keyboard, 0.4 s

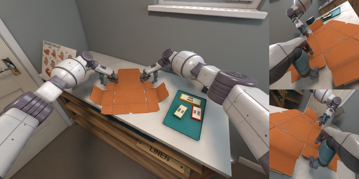R 106 555 711, -13 99 -1, -99 -13 -6, 40, tips 23 15 144, 23 98 145, 8 54 93. L -190 553 689, 13 99 1, -99 13 -7, 41, tips 23 -15 144, 22 -99 145, 8 -54 93. Base. Head -2 42. Camera 1464, 0 67 75, 100 0 0

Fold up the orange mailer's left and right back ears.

R> a30 r33 s1 l4 x5 thumb 0 2 -1 L> d29 r32 w2 j4 x4 thumb -2 -2 -1
